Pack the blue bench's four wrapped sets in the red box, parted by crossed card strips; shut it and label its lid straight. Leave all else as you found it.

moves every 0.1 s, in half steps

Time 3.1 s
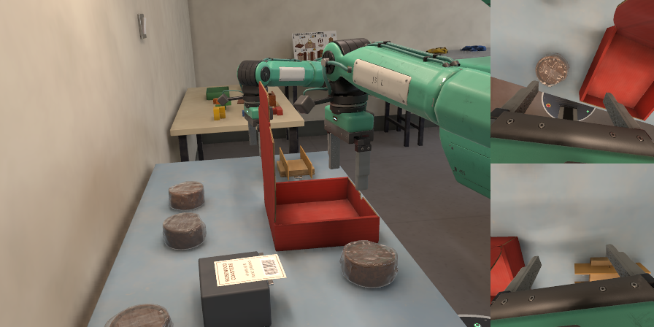C519 R504597559500600500479500598110e569556626 L545580451500600500479500598110e583537366

R502498498 L502498498
R502498494 L504498496 B500500499
R502498486500498500500 L508498490500498500500 B501499496
R501496478500496500500 L514498482500496500500 B503498492
R501498468500494500500 L519500474500496500500 B504496489
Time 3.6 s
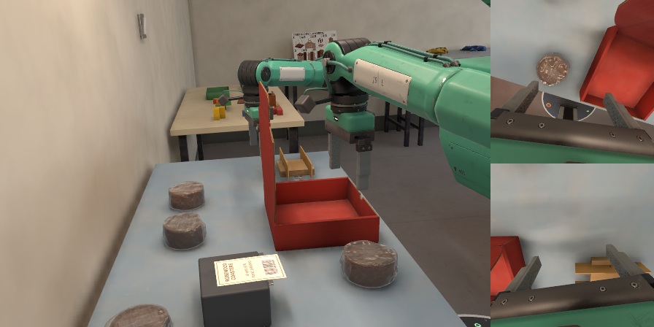C519 R505597559500600500479500598110e569556626 L545580450500600500479500598110e583538365

R498498460500494500500 L522500468500494500500 B505495486
R500498454500494500500 L528498462500492500500 B506495483
R502496448500492500500 L532498458500492500500 B507494480
R501498442500492500500 L531500455500492500500 B507494478
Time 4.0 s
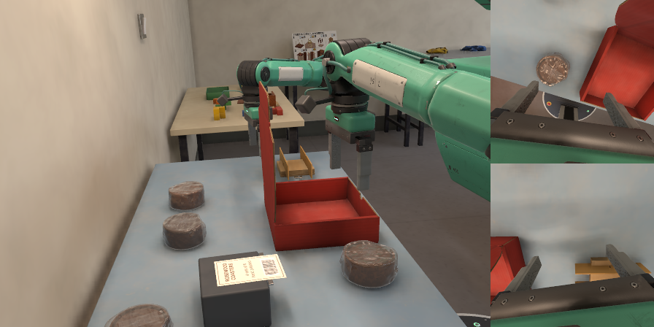C519 R504597559500600500479500598110e567555627 L545580450500600500479499598110e579539364

R500498440500492502500 L532498455500492500500 B508493478
R499498442500492502500e466494468 L534498454500492500500 B508493478
R500498442500490500500e466492466 L533498456500490500500 B507493478
R500498448500492500500e467492467 L531498459500492500500 B506494480
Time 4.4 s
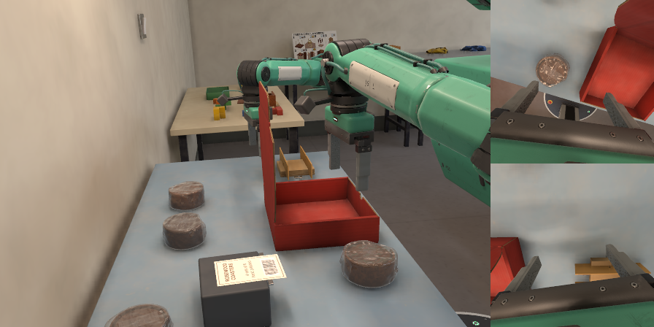C519 R504597559500600500479500598110e565554629 L545580450500600501479499598110e575540362

R501498454500494500500 L529498465500494500500 B506495483
R501496460500494500500 L523498469500494500500 B506496485
R500498470500494500500 L517498476500494500500 B504497488
R499498480 L512498482 B503498492
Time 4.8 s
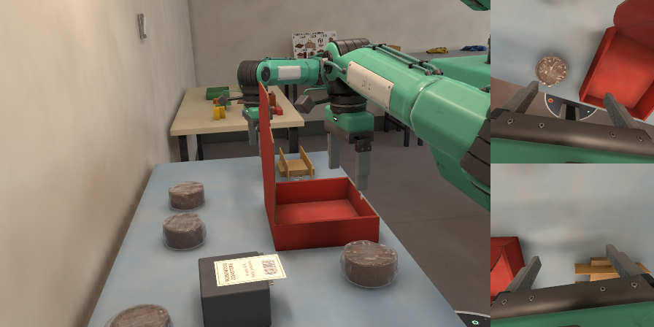C519 R504597559500600500479500598110e564554630 L545580450499600501479499598110e572541362

R502498490 L509498491 B501499496
hold
R502498498
hold
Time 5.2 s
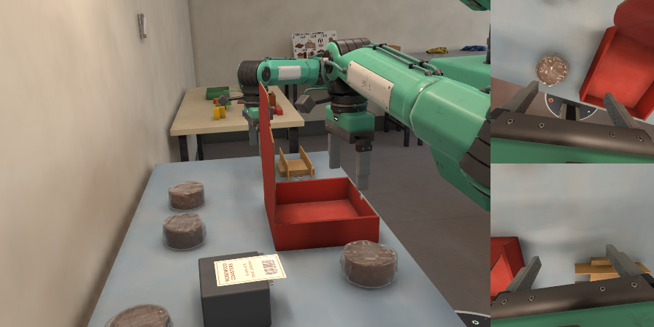C519 R505597559500600500479500598110e564554630 L545579450499600501479499598110e572541362

L502500500
hold
hold
R502498500500498500495 L502500500
R507498503500492500500 L505506495500506500500
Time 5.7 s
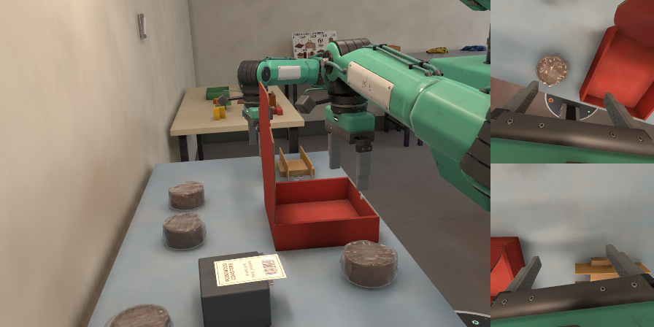C519 R504597559500600500479500598105e564554630 L545580450499600501479499598110e572541362

R511500508500484500490 L508514489500512502500
R519502515500474500500 L511526480500522502500
R523502521500466500490 L514536475500528502500
R526502522500462500500 L518544473500532502500
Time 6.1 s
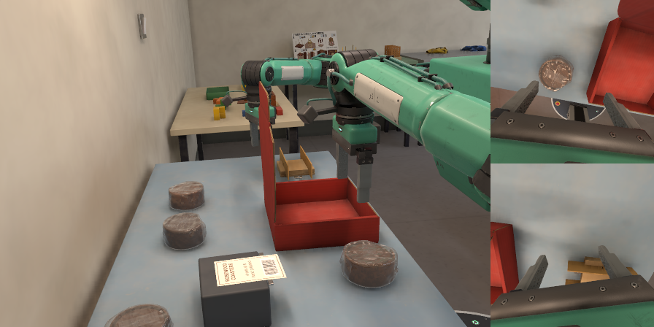C519 R508598562500600500462500592085e567555633 L547585447499600501494499600110e575545358

R523502521500462500490 L518542471499534504500
R523502521500462500500 L516542471499534504500
R524502523500462500489 L516542473500532502500
R526502522500462500500 L516540475500532502500
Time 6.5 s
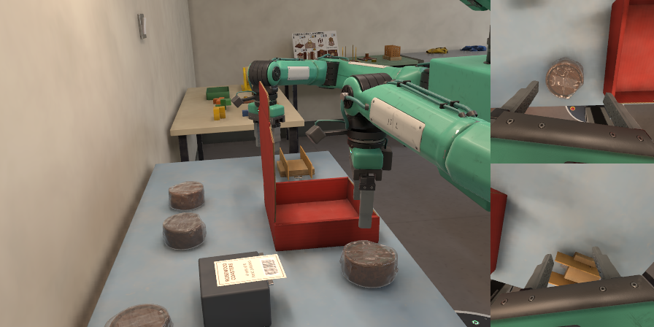C519 R512598566499600500437499578064e572556638 L550595441496600501518499598110e582552352

R525502520500462500490 L515538477500530502500
R523502521500464500500e523498517 L511528482500522502500
R524502523500462500491 L508518489500514502500
R524502523500462500500 L503506495
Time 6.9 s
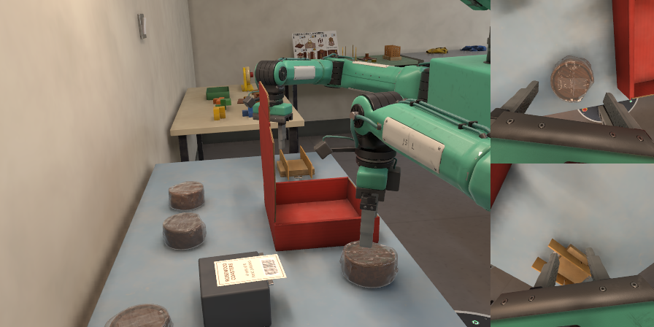C519 R517599571499600500418499558045e578556642 L552601437495600502535499594110e587556348

R524504523500462498495 L502502500500502500500
R523504521500462498500
R523504521500462500500
R521504519500462500500
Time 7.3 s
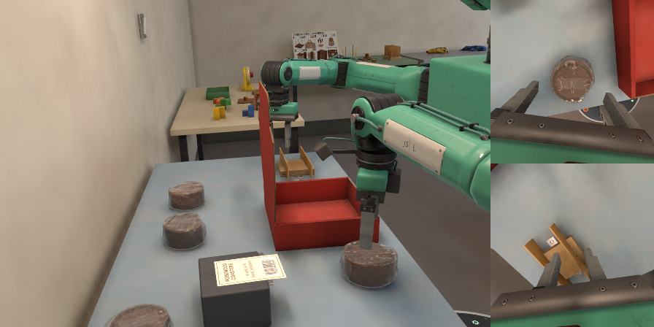C519 R522600576500600500405500532040e583558645 L552602437495600502536499593110e587556348

R521506519500462500500
R521506519500462500500
R521506517500466500500
R516504514500474500500
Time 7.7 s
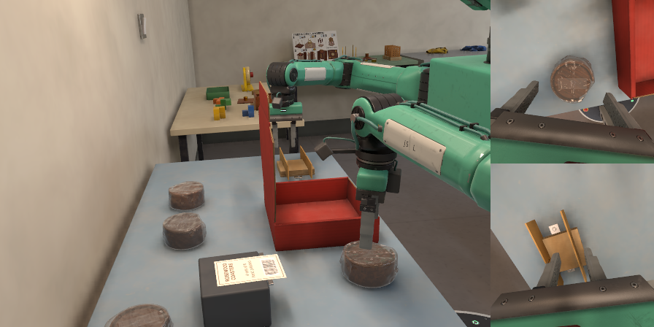C519 R526602580500600500400500506040e588559648 L552602437495600502535499593110e587556348

R511502508500482500500
R507500503500490500500
hold
hold
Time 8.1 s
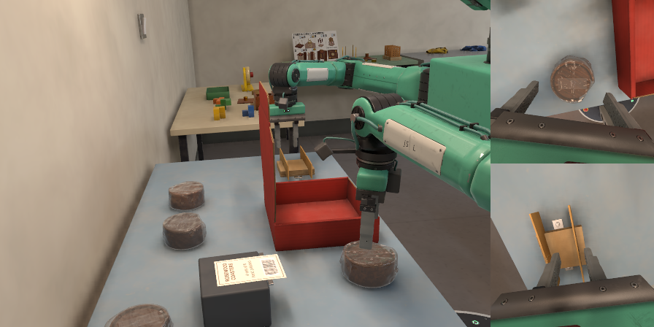C519 R527603581500600500400500497040e590559649 L552602437495600502535499594110e587556348

hold
hold
R502496500 L504498499
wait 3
R495520495500498500500
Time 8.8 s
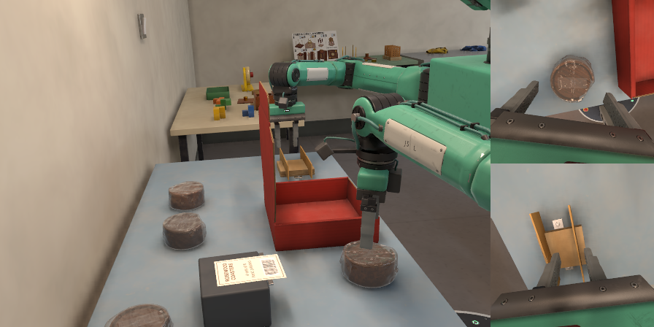C519 R527602581500600500400500497040e590559649 L552601437495600502535500593110e587556348

R488544490500496500500e487508494
R491554491e487512494
R495550497e495510497
R500536500 L502496500
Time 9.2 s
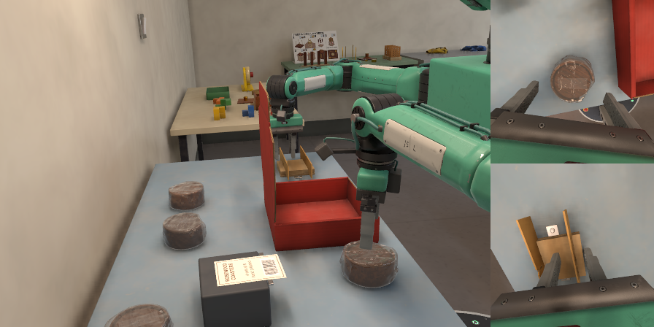C519 R525613579500600500400500495040e588561648 L552602437495600502535499594110e587556348

R502524502
R502510500
hold
hold
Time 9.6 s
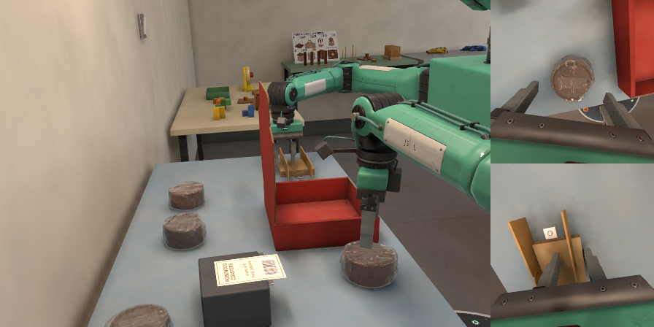C519 R525616580500600500400500495040e588562648 L552601437495600502535500593110e587556348

R502498500500500500492
hold
R502498500500500500492
hold
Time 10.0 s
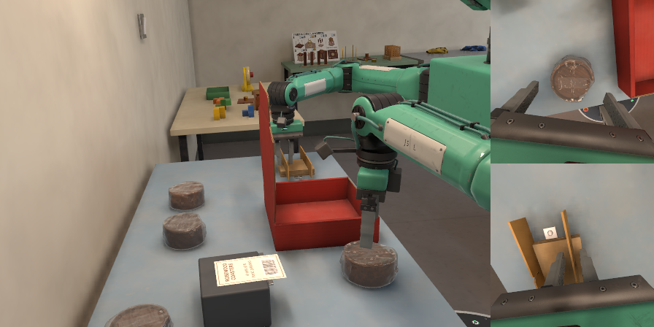C519 R525616580500600500400500495025e588562648 L552601437495600502535499594110e587556348

R502498500500500500492
hold
R502498500500500500493
hold
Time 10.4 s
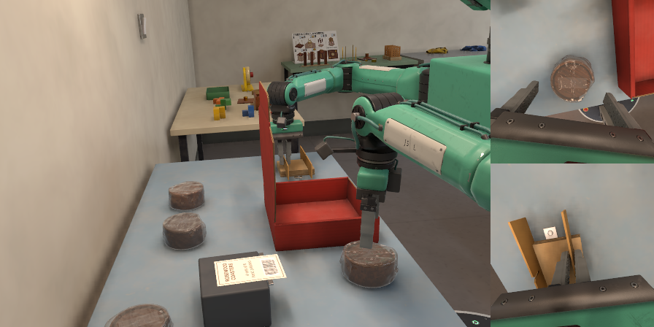C519 R525616580500600500400500495010e588562648 L552601437495600502535499593110e587556348

R502498500500500500496
hold
R502498500500500502497
hold
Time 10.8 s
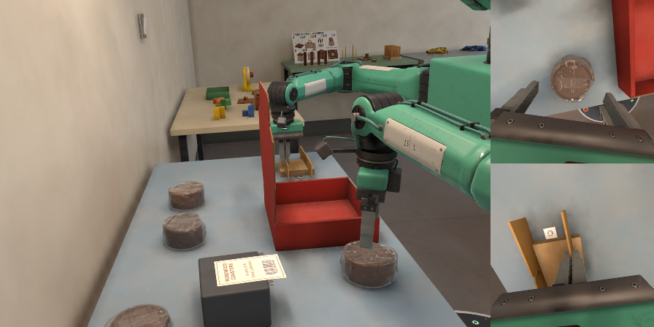C519 R525616580500600500400500495002e588562648 L552601437495600502535499593110e587556348

R502498500500500500500
hold
hold
hold
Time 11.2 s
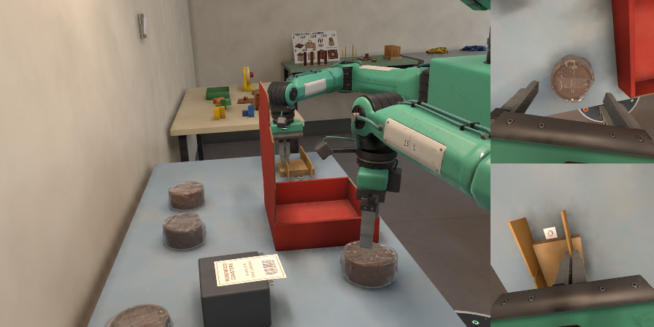C519 R525616580500600500400500495002e588562648 L552601437495600502535499593110e587556348

R502482500
R502464500500502500500
R504448501500512500500
R507442503500524500500
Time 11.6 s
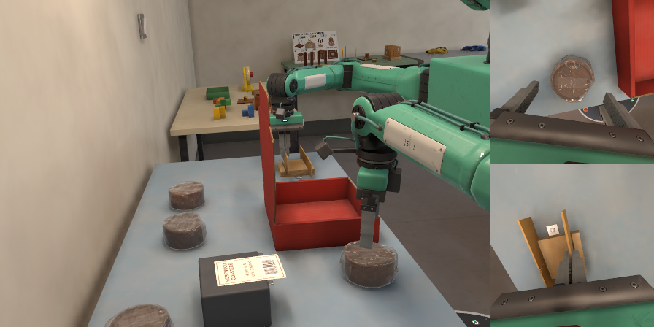C519 R525608580500600500400500501002e589561648 L552601437495600502535499594110e587556348

R509448505500532500500
R511462504500536500500
R511480506502538500500
R511490506502538500500
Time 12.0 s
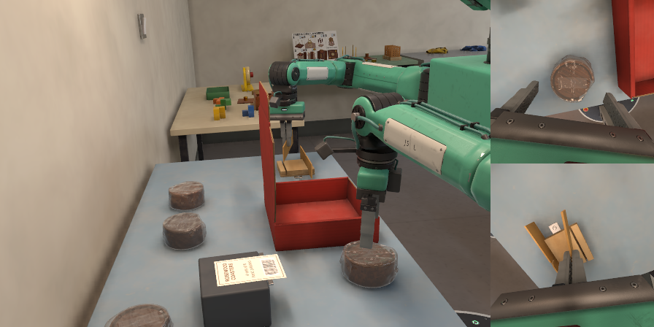C519 R527602581500600500404500528002e590559649 L552601437495600502535499593110e587556348

R511496504500538500500
R511498504500538500500
R511500506500538500500
R511500506500538500500e509494503
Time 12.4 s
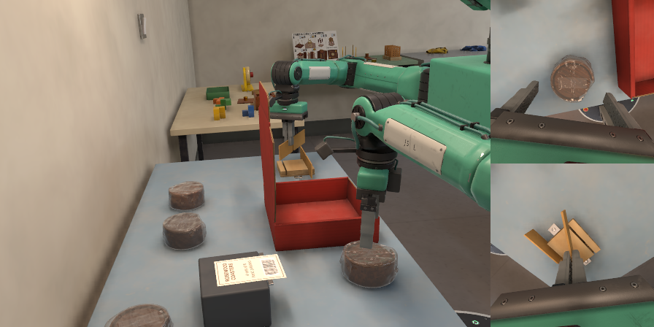C519 R529602582500600500415500553002e592559650 L552601437495600502535499593110e587556348

R511498504500538500500
R511496504500538500500
R511498504500538500500
R511500506500538500500
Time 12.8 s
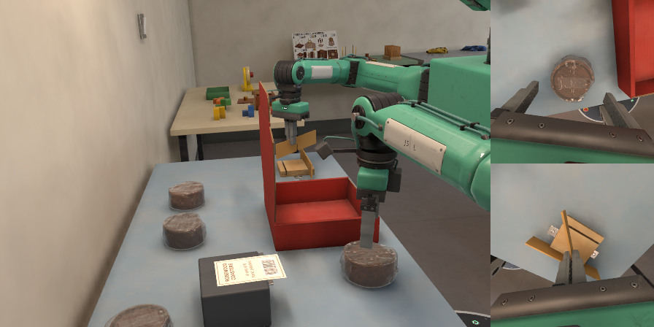C519 R531601583500600500433500575002e594558651 L552601437495600502535499594110e587556348

R511498506500538500500
R511498504500538500500
R511498504500538500500
R511498504502538500500
